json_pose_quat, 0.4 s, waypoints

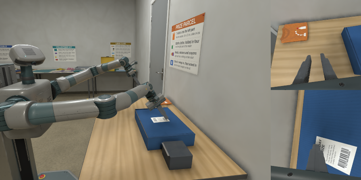R 892 9 856, 58 3 -81, -81 -4 -58, 0. L 765 411 990, 54 3 -84, 5 -100 0, 30. Base. Camera 557 -907 1302, 12 96 -26, 99 -13 1
{"right": {"position": [0.892, 0.009, 0.856], "rotation": [0.220, -0.690, 0.657, -0.210], "gripper": 0.000}, "left": {"position": [0.765, 0.411, 0.990], "rotation": [0.008, -0.958, -0.025, -0.284], "gripper": 0.030}, "base": [0.000, 0.000, 0.000]}

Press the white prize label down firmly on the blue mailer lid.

{"right": {"position": [0.859, 0.007, 0.852], "rotation": [0.215, -0.692, 0.657, -0.206]}, "left": {"rotation": [0.009, -0.959, -0.025, -0.284]}}
